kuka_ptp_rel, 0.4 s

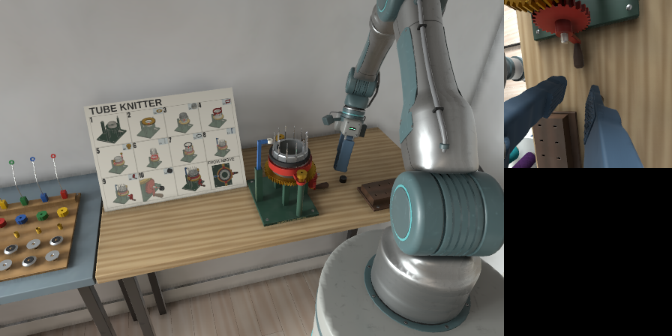R joints 0 49 96 13 55 88, 532 43 63, -33 19 -93, 93 -11 -35, 30. Torso joints 187. Base. Camera -370 258 727, 80 4 -60, 4 -100 -3

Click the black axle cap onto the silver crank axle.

PTP_REL {A1 -8.27, A2 -1.37, A3 3.52, A4 -29.27, A5 -5.94, A6 53.76}
